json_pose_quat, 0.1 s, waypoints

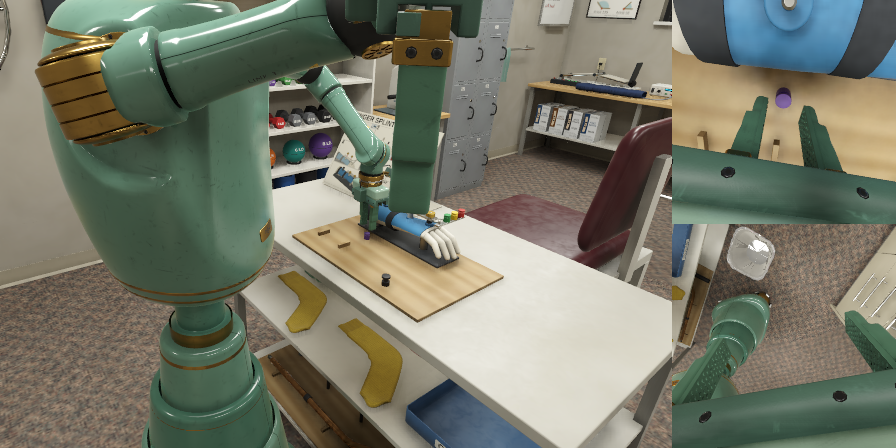R 397 -437 535, 0 0 -100, 0 -100 0, 110. L 285 483 60, 0 1 -100, 69 -73 0, 31. Base. Camera 397 -725 620, -15 89 -42, 98 18 3
{"right": {"position": [0.397, -0.437, 0.535], "rotation": [0.000, -1.000, 0.000, -0.002], "gripper": 0.110}, "left": {"position": [0.285, 0.483, 0.060], "rotation": [0.003, -0.930, -0.369, -0.002], "gripper": 0.031}, "base": [0.000, 0.000, 0.000]}

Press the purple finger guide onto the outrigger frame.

{"right": {"position": [0.397, -0.437, 0.534], "rotation": [0.000, -1.000, 0.000, 0.000]}, "left": {"position": [0.285, 0.481, 0.032], "rotation": [0.004, -0.932, -0.362, -0.002]}}
